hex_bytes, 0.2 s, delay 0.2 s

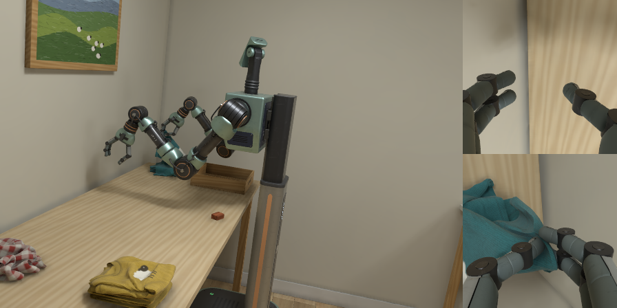R -328 413 2428, -55 82 14, -80 -57 19, 0, tips 0 -3 142, 12 7 146, -12 6 145. L -477 460 1920, -41 91 10, 88 42 -21, 51, tips 0 34 146, 12 -34 147, -12 -34 147. Base. Camera 646, 2 19 98, 99 -12 0

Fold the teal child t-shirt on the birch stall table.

8079386F37377CF7FDFFF8008008008008008008008008008008008008008008009A2800800800800800800800800800800800800
